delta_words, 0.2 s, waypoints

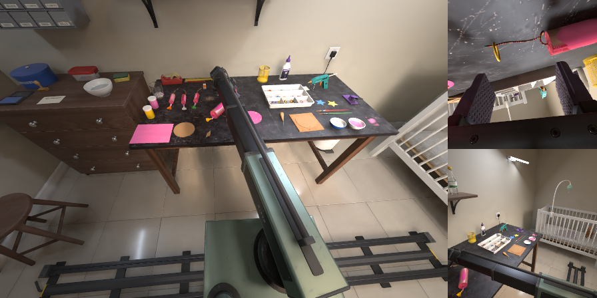R 77 541 911, 62 75 22, -17 -14 97, 74. Base. Camera 603, 0 78 62, 100 0 0

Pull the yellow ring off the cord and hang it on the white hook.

R down 1 near 2 tipaway 0
